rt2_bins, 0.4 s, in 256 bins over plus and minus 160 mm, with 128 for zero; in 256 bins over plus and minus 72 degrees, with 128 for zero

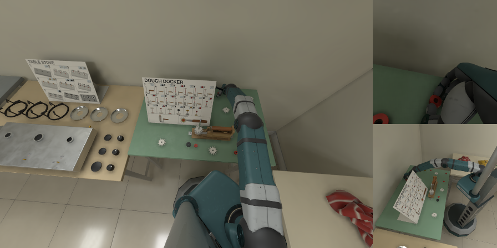R 619 575 -4, -11 31 -95, 94 35 0, 9, tips 17 28 106, 18 62 108, 6 43 73. Base. Head 50 62. Camera -18 222 763, 30 36 -88, 76 -65 0

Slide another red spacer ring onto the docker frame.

0 128 128 128 128 128 128 255 128 131 127 128 125 127 128 128 125 128 128 128 128 128
